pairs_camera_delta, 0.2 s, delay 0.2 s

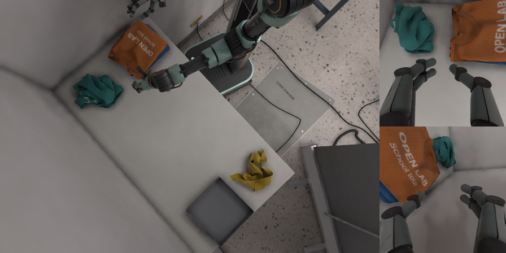R -233 -498 1190, -67 60 43, -44 13 -89, 70, tips 0 -45 145, 12 43 146, -12 43 146. L -225 -206 1216, -54 -13 83, 59 -76 26, 25, tips 0 22 146, 12 -21 147, -12 -20 147. Base. Camera 1322, 0 -10 -99

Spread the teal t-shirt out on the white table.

R: position x=+3 y=-3 z=-1 rotation rx=-0.1 ry=-0.2 rz=+0.0 grip=+1 thumb thumb_x=+0 thumb_y=-1 thumb_z=+0 index index_x=+0 index_y=+0 index_z=+0 middle middle_x=+0 middle_y=+0 middle_z=+0 | L: position x=+3 y=-3 z=-2 rotation rx=-0.1 ry=-0.2 rz=+0.0 grip=+1 thumb thumb_x=+0 thumb_y=+0 thumb_z=+0 index index_x=+0 index_y=+0 index_z=+0 middle middle_x=+0 middle_y=+0 middle_z=+0 | base forward=+24 left=+6 turn_left=-0.8
